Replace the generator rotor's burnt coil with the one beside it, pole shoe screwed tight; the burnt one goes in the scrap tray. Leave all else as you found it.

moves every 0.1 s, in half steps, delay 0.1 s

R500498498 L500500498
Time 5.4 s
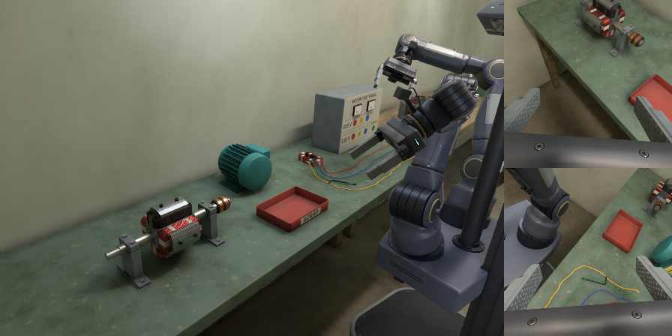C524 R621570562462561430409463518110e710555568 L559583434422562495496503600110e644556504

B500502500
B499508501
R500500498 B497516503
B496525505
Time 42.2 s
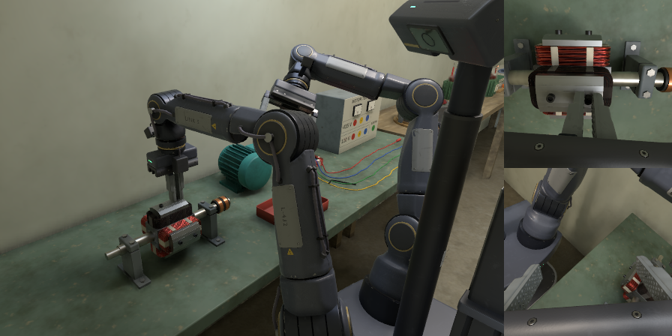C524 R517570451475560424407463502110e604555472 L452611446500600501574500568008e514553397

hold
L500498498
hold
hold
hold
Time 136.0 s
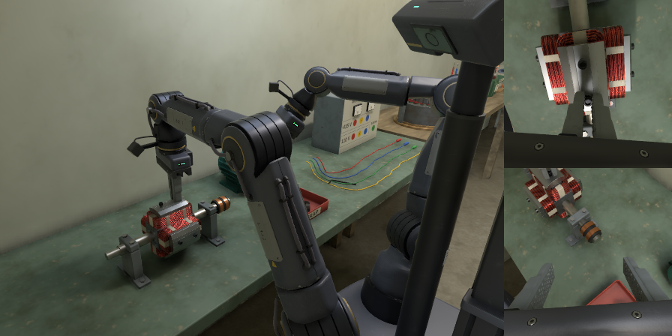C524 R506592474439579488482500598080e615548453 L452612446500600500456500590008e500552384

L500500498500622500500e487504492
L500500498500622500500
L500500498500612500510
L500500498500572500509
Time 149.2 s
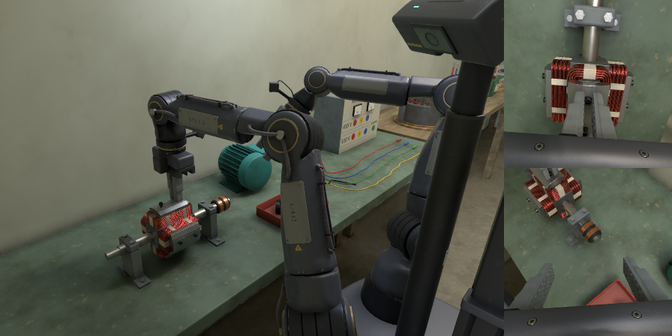C524 R506592474439579488482500598080e615548453 L452612446500600500562500421008e518555402

L499500496500620500500
L498500498500620500500
L498500498500620502500
L498500498500620502500e479496478
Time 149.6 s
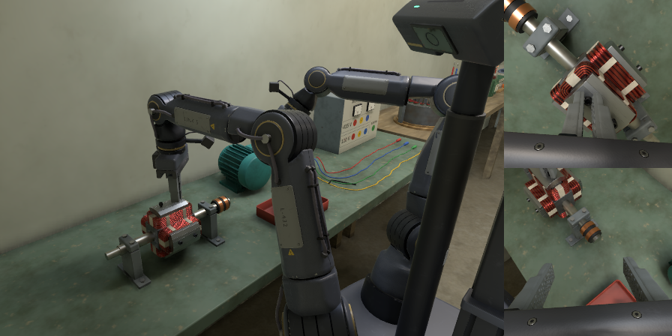C524 R506592474439579488482500598080e615548453 L452612446500600500481500402008e513553396

L498500498500622500500
L500500498500622500500
L500500498500620500500
L500500498500620500500
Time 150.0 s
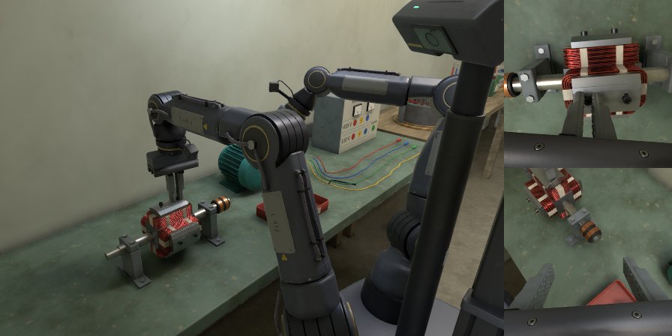C524 R506592474439579488482500598080e615548453 L452612446500600500413500451008e508552391

L500500498500622500500e482500485
L500500498500622500500
L500500498500620500500
L500500498500622500500
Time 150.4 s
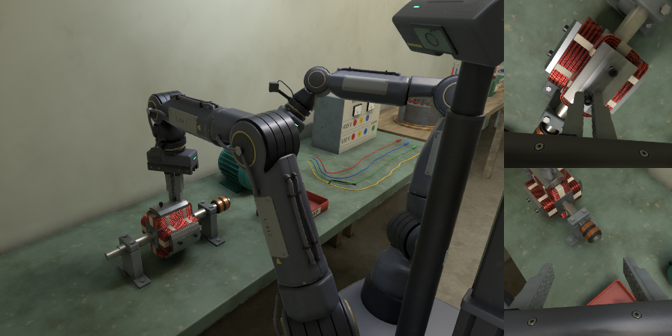C524 R506592474439579488482500598080e615548453 L452612446500600500406500534008e504552387

L500500498500622500500
L500500498500622500500e486502487
L500500498500620500500
L500500498500620500500
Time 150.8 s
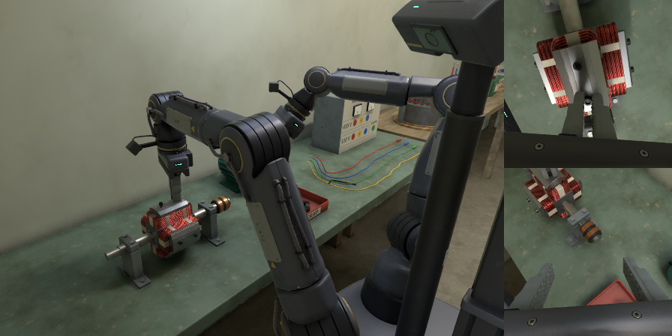C524 R506592474439579488482500598080e615548453 L452612446500600500466500594008e500552384

L500500498500620500500
L500500498500620500500
L500500498500612500510
L501500496500570500509
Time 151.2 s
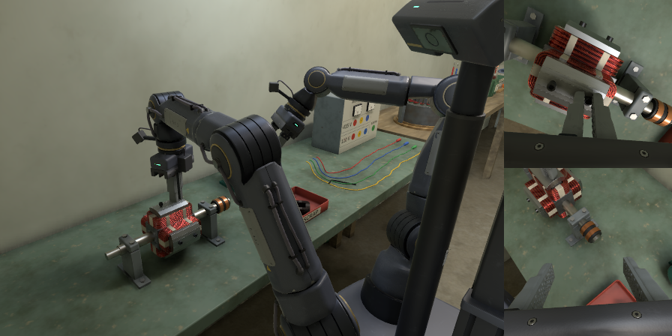C524 R506592474439579488482500598080e615548453 L452612446500600500549500587008e496553381

L501500496500528500500
hold
hold
hold
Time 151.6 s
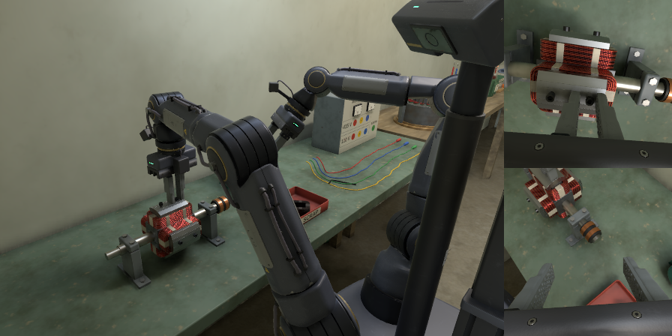C524 R505592474439579488482500598080e615548453 L452612445500600500567500575017e495553380

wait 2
L502498500500452500500e512498510
L502498500500404500500
L502498500502384500500
L500500498502380500500
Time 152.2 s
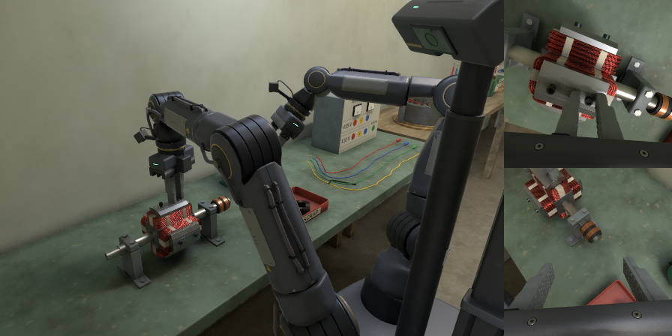C524 R506592474439579488482500598080e615548453 L452612446500600500539500592017e497553382

L500498498500380500500
L500498498500380500500e519498520
L500498498500378500500
L502498498500380500500
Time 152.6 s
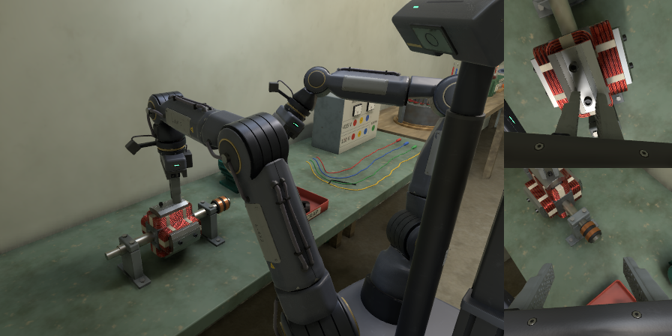C524 R505592474439579488482500598080e615548453 L452612446500600500455500589017e500552384

L502500498500378500500
L502500498500380500500
L500498498500380500500e521500522
L500498498500380500500
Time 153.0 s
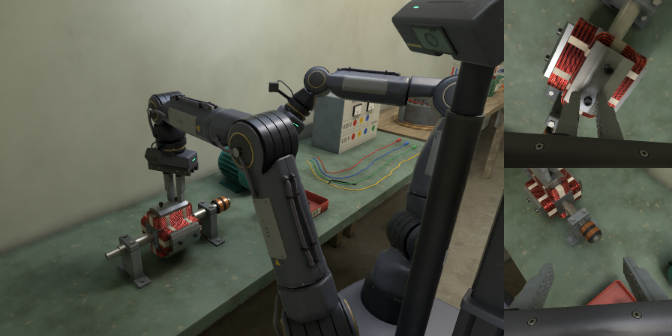C524 R506592474439579488482500598080e615548453 L452612446500600500403500525017e504552387

L502498500500378500500
L502498498500378500500
L500498498500378500500e524504526
L500498498500380500500
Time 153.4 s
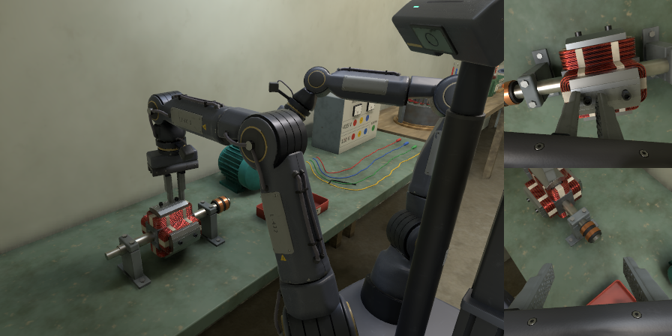C524 R506592474439579488482500598080e615548453 L452612446500600500418500442017e508552391

L502498498500382500500
L502500498502378500500
L500500498502378500500e523510530
L500498498500378500500
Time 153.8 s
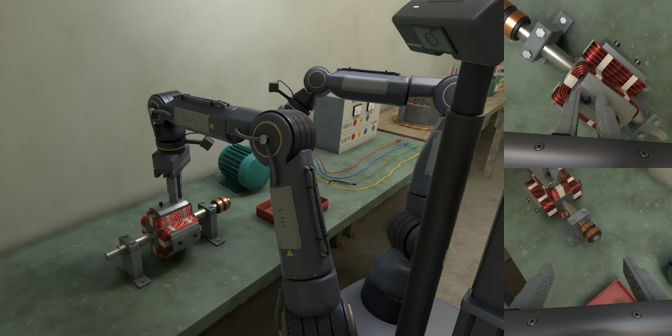C524 R506592474439579488482500598080e615548453 L452612446500600500491500400017e513553396

L500498498500378500500
L500498498500378500500
L502498498500380500500
L502498498500382500500e522520538
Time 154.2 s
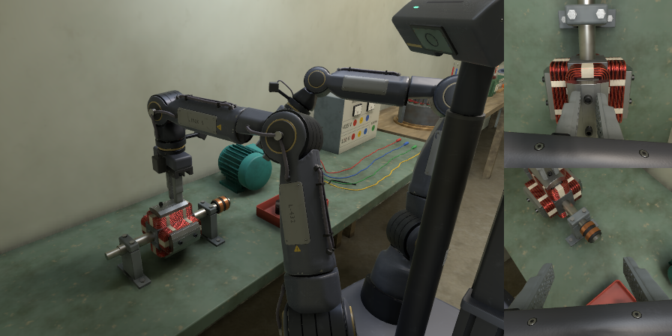C524 R506592474439579488482500598080e615548453 L452612446500600500570500429017e517555402

L500500498500380500500
L500500498500380500500
L500498498500378500500
L500498498502378500500
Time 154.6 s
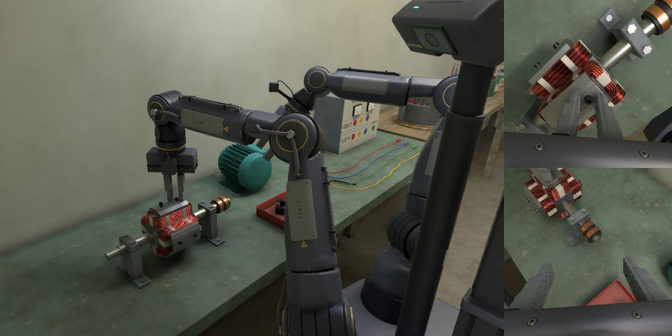C524 R506592474439579488482500598080e615548453 L452612446500600500600500506017e521560410

L500500498500380500500e514528539
L500500498500386500483
L500498500500426500500
L502498498500472500500
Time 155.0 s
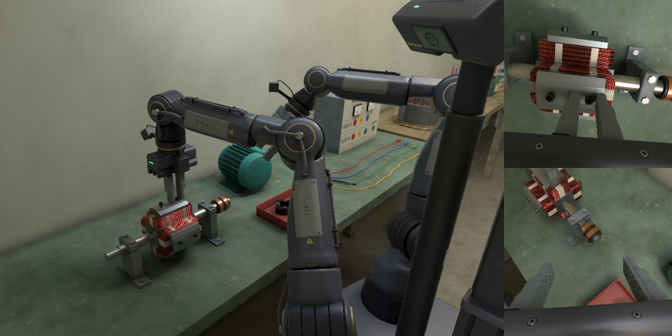C524 R506592474439579488482500598080e615548453 L452612446500600500561500579017e524565417

hold
L501498496500508500500
L501498496500548500500
L501498496500592500500
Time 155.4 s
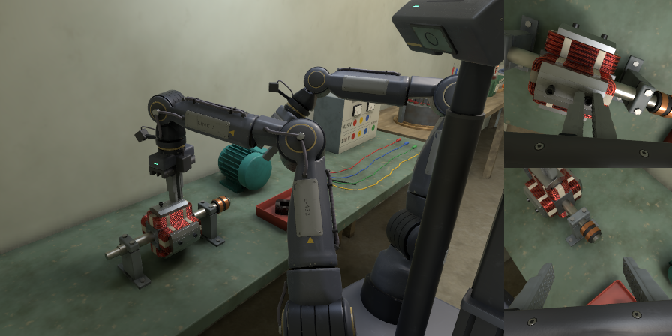C524 R506592474439579488482500598080e615548453 L452612446500600500552500585009e524565418

L501498496500618500500
L501500496500624500500e487478469
L501500496500620500500
L501500496500620500500
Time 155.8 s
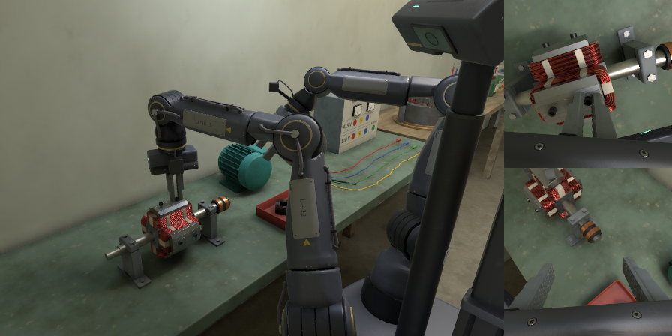C524 R506592474439579488482500598080e615548453 L452612446500600500596500528009e522560412

L501500496500620500500
L501500496500622500500
L501500496500622500500e479486470
L499500496498620500500
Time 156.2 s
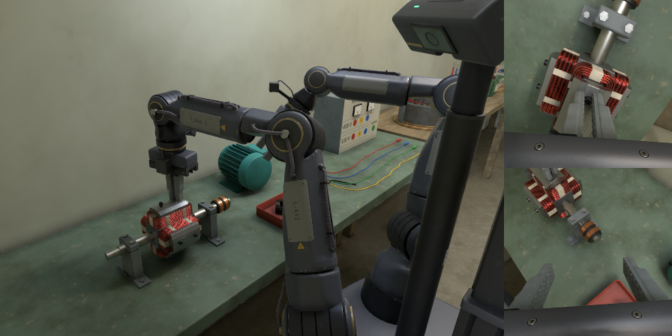C524 R506592474439579488482500598080e615548453 L452612446500600500583500445009e519556404

L499500496498622500500
L499500496500620500500
L498500498500622500500
L498500498500620500500e480494476
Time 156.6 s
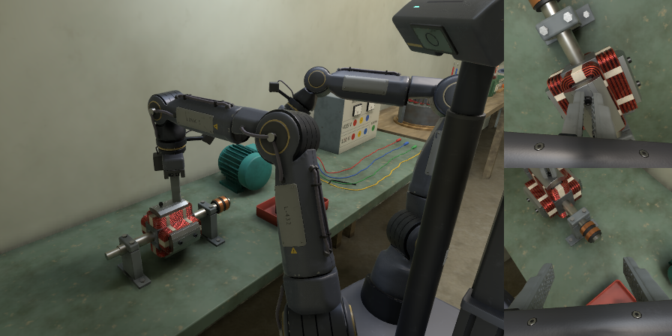C524 R506592474439579488482500598080e615548453 L452612446500600500513500401009e514554398

L498500498500620500500
L498500498500622500500
L500500498500622500500
L500500498500620500500
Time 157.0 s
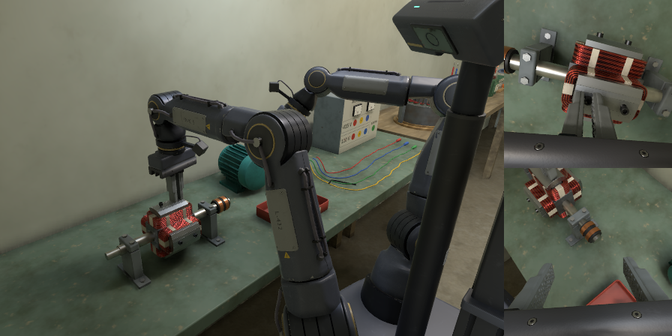C524 R506592474439579488482500598080e615548453 L452612446500600500433500426009e509552392

L500500498500622500500e483498481
L500500498500622500500
L500500498500622500500
L500500498502618500500
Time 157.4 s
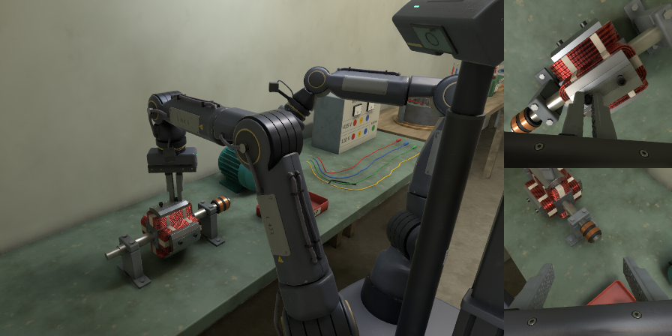C524 R506592474439579488482500598080e615548453 L452612446500600500400500504009e505552388

L500500498500622500500
L500500498500620500500e486504489
L500500498500620500500
L500500498500622500500
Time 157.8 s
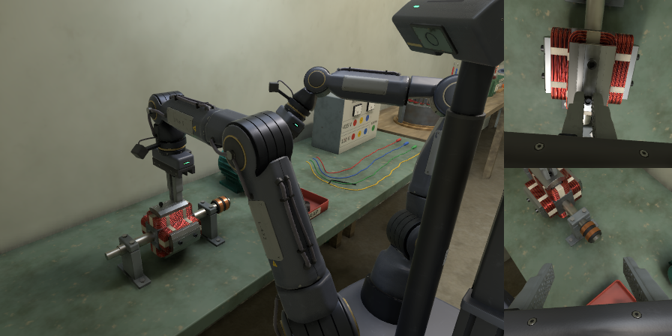C524 R506592474439579488482500598080e615548453 L452612446500600500437500578009e501552384

L500500498500620500500
L500500498500622500500
L500500498500620500500
L500500498500612500510e489502492
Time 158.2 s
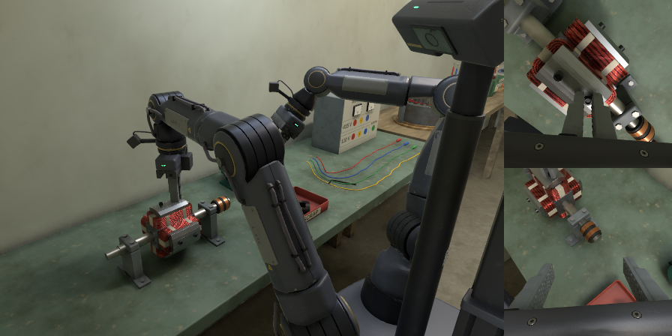C524 R506592474439579488482500598080e615548453 L452612446500600500519500598008e497553382

L501500496500574500508
L501500496500530500500
hold
hold
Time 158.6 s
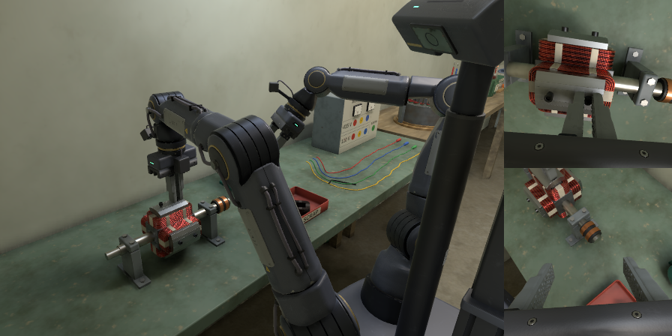C524 R506592474439579488482500598080e615548453 L452612446500600500567500574008e496553380

hold
L502498500
hold
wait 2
L502498498500452500500
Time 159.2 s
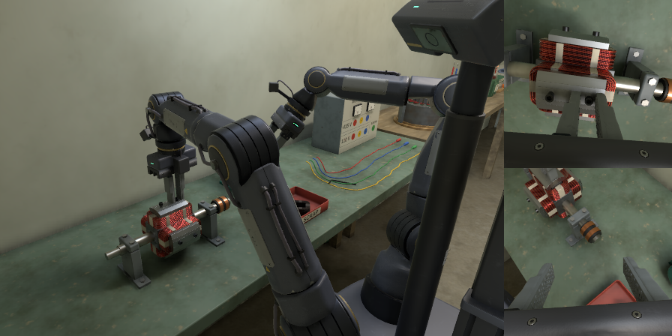C524 R505592474439579488482500598080e615548453 L452612446500600500567500575016e496553381

L502498498500404500500
L502498500500384500500
L500500498500380500500
L502500498500378500500e522496516
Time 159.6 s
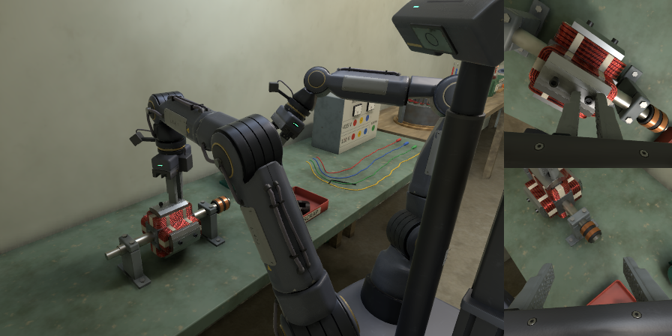C524 R506592474439579488482500598080e615548453 L452612446500600500519500598016e497553382

L502498498500380502500
L502496500500382502500
L500498498500378500500
L500500498502380500500
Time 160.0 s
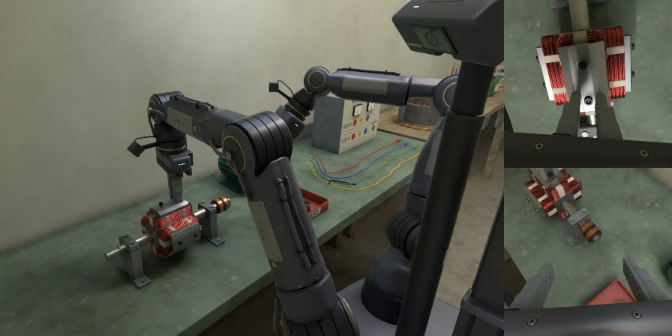C524 R506592474439579488482500598080e615548453 L452612446500600500438500578016e501552385

L502498498502378500500
L502498498500380500500e523500522
L500498498500378500500
L500498500500378500500
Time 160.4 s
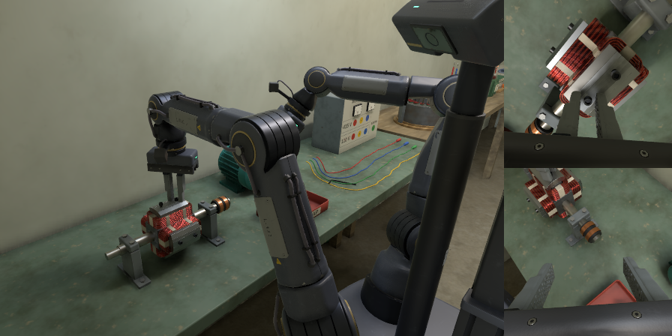C524 R506592474439579488482500598080e615548453 L452612445500600500400500504016e505552387

L500498498500378500500
L502500498500378500500e522506526
L502500498500378500500
L502498498502378500500
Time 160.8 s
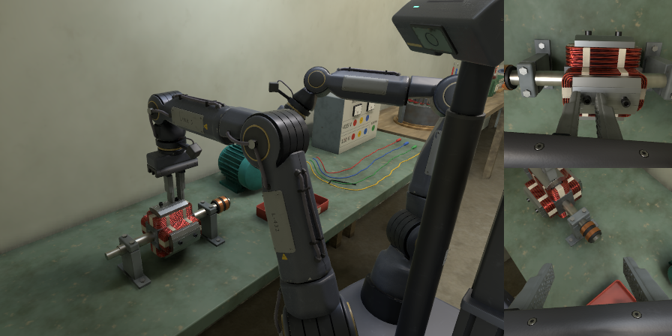C524 R506592474439579488482500598080e615548453 L452612446500600500432499426016e509552392

L500498498502380500500e523506528
L500498498500380500500
L500500500500380500500
L500498498500378500500
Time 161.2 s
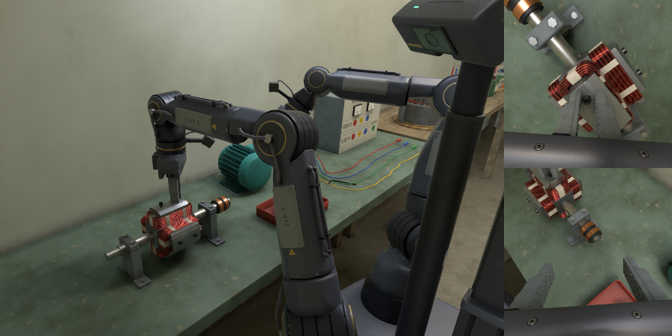C524 R506592474439579488482500598080e615548453 L452612446500600500512500401016e514554398

L500498498502378500500e522514534
L502498498502380500500
L502500498500382500500
L500500498500380500500
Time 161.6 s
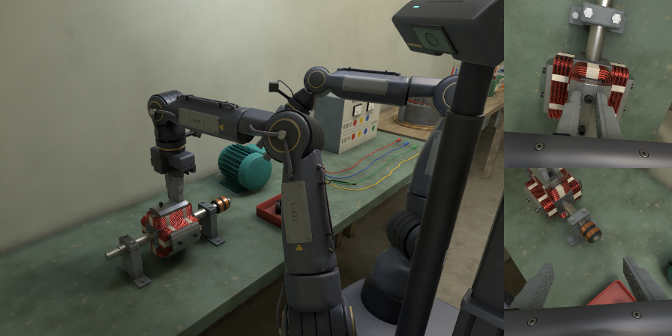C524 R506592474439579488482500598080e615548453 L452612446500600500584501445016e519556404

L500498498500378500500
L502498498500378500500e516526539
L502498498500378500500
L500500498500378500500
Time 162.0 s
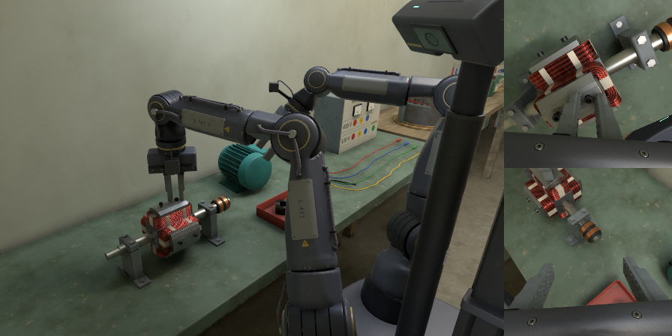C524 R506592474439579488482500598080e615548453 L452612446500600500596500528016e522560411

L500498498502388500483
L500500498502426500500
L500498498500472500500
hold
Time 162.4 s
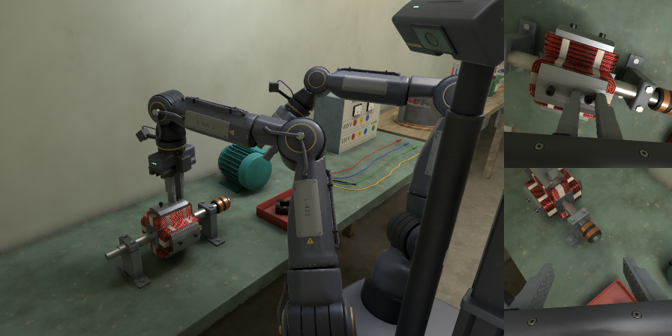C524 R506592474439579488482500598080e615548453 L452612446500600500552500585016e524565417

hold
hold
hold
hold
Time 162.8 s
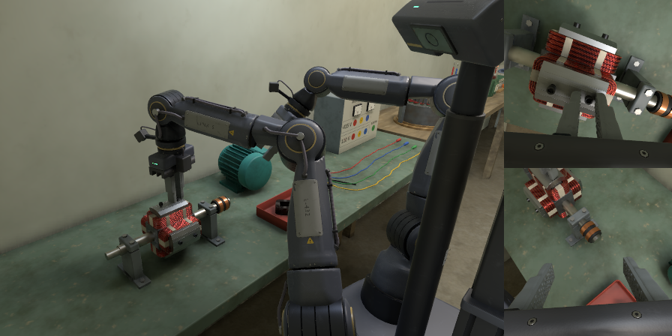C524 R506592474439579488482500598080e615548453 L452612446500600500550500586010e524565417

L500500498500508500500
L500500498500548500500e499494494
L500500498500590500500
L501500496500612500500
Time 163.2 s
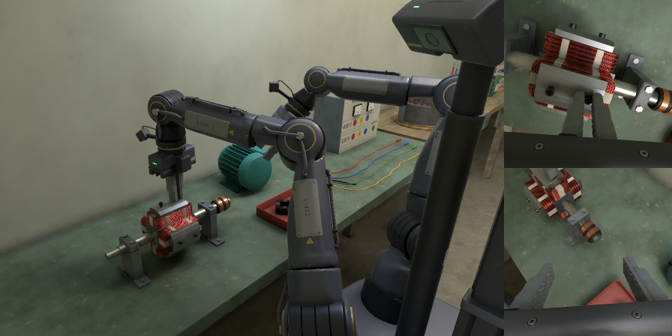C524 R506592474439579488482500598080e615548453 L452612446500600500561500579009e524564417

L501500496500616500500
L501500496500618500500
L501500496500618500500e485482469
L501500496500618500500
